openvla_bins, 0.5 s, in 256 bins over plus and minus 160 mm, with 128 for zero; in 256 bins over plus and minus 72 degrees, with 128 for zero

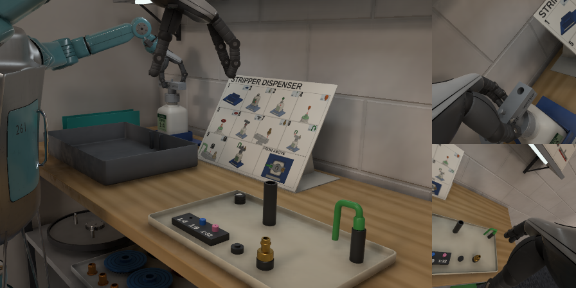R -36 -116 686, -1 97 23, 100 -2 10, 96, tips 15 -12 123, 21 106 124, 4 106 125. L -157 -216 1587, 0 97 23, -90 10 -42, 46, tips 16 -16 125, 24 -78 126, 7 -77 126. Base. Camera 381, 1 -97 -23

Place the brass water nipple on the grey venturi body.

128 128 128 128 128 128 255 128 128 128 128 128 128 128 128 128 127 111 122 128 128 128 121 128 128 128 128 128 128 128 128 128 128 128 128
